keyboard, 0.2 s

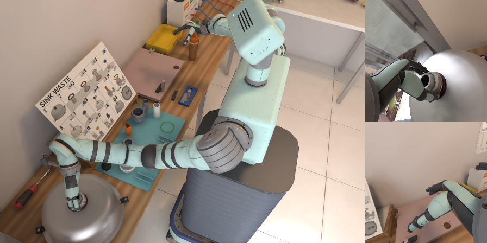R 35 782 1154, -72 57 -39, -48 0 88, 81, tips 13 -10 103, 18 89 104, 3 90 105. L -310 938 402, 0 100 0, -30 0 95, 50, tips 14 -9 105, 20 -71 106, 5 -71 105. Base. Camera 1839, 5 77 63, 100 -6 0

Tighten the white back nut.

L> a1 e21 x15
